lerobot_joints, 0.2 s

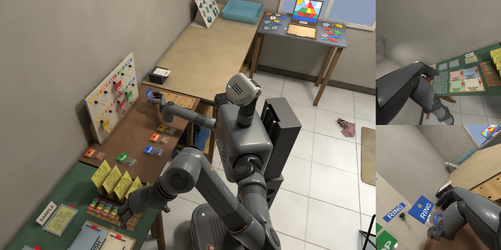R joints -11 16 33 97 123 43 -22, 426 -700 873, 80 -59 -14, -59 -81 8, 54, tips 17 9 123, 26 79 124, 6 80 125, -15 79 121. L joints 57 97 -3 105 98 -103 31, 467 386 1355, 0 0 -100, -100 0 0, 96, tips 17 13 122, 29 -106 123, 6 -107 125, -18 -107 121. Torso joints 653. Base. Camera 414 778 2098, -11 -69 -71, -99 15 1
{"right_j1.pos": -11.4, "right_j2.pos": 16.3, "right_j3.pos": 32.6, "right_j4.pos": 97.5, "right_j5.pos": 122.6, "right_j6.pos": 42.7, "right_j7.pos": -21.9, "right_grip.pos": 56, "right_thumb_x.pos": 17.0, "right_thumb_y.pos": 9.2, "right_thumb_z.pos": 123.4, "right_index_x.pos": 26.5, "right_index_y.pos": 79.2, "right_index_z.pos": 124.4, "right_middle_x.pos": 5.6, "right_middle_y.pos": 79.8, "right_middle_z.pos": 124.6, "right_ring_x.pos": -15.5, "right_ring_y.pos": 79.1, "right_ring_z.pos": 121.0, "left_j1.pos": 56.6, "left_j2.pos": 97.5, "left_j3.pos": -3.2, "left_j4.pos": 105.4, "left_j5.pos": 98.3, "left_j6.pos": -102.8, "left_j7.pos": 30.5, "left_grip.pos": 100, "left_thumb_x.pos": 16.8, "left_thumb_y.pos": 12.6, "left_thumb_z.pos": 122.0, "left_index_x.pos": 29.1, "left_index_y.pos": -106.0, "left_index_z.pos": 123.5, "left_middle_x.pos": 5.6, "left_middle_y.pos": -106.9, "left_middle_z.pos": 124.6, "left_ring_x.pos": -18.0, "left_ring_y.pos": -107.0, "left_ring_z.pos": 121.0, "t1.pos": 652.5, "forward.pos": 0.0, "left.pos": 0.0, "turn_left.pos": 0.0}

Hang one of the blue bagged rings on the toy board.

{"right_j1.pos": -6.9, "right_j2.pos": 20.2, "right_j3.pos": 34.3, "right_j4.pos": 87.8, "right_j5.pos": 116.4, "right_j6.pos": 32.6, "right_j7.pos": -8.1, "right_grip.pos": 41, "right_thumb_x.pos": 17.3, "right_thumb_y.pos": 18.4, "right_thumb_z.pos": 123.7, "right_index_x.pos": 26.5, "right_index_y.pos": 74.7, "right_index_z.pos": 123.9, "right_middle_x.pos": 5.6, "right_middle_y.pos": 77.2, "right_middle_z.pos": 123.7, "right_ring_x.pos": -15.4, "right_ring_y.pos": 77.7, "right_ring_z.pos": 120.9, "left_j1.pos": 56.6, "left_j2.pos": 97.4, "left_j3.pos": -3.3, "left_j4.pos": 105.4, "left_j5.pos": 98.2, "left_j6.pos": -102.9, "left_j7.pos": 30.5, "left_grip.pos": 100, "left_thumb_x.pos": 16.8, "left_thumb_y.pos": 12.6, "left_thumb_z.pos": 122.0, "left_index_x.pos": 29.1, "left_index_y.pos": -106.0, "left_index_z.pos": 123.5, "left_middle_x.pos": 5.6, "left_middle_y.pos": -106.9, "left_middle_z.pos": 124.6, "left_ring_x.pos": -18.0, "left_ring_y.pos": -107.0, "left_ring_z.pos": 121.0, "t1.pos": 652.5, "forward.pos": 0.0, "left.pos": 0.0, "turn_left.pos": 0.0}
